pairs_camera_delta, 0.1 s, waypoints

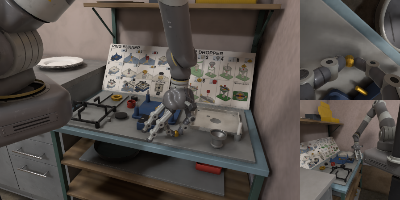R 99 114 772, -2 92 39, -95 11 -30, 12, tips 0 -19 175, 30 115 165, 0 15 177, -30 115 165. Base. Camera 1231, 2 -92 -39

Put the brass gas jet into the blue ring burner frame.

position x=+0 y=-12 z=-5 rotation rx=+0.4 ry=-0.2 rz=+0.5 grip=-12 thumb thumb_x=+0 thumb_y=+22 thumb_z=-10 index index_x=+0 index_y=-8 index_z=+5 middle middle_x=+0 middle_y=-34 middle_z=-19 ring ring_x=+0 ring_y=-8 ring_z=+5 | base forward=+0 left=+0 turn_left=+0.1
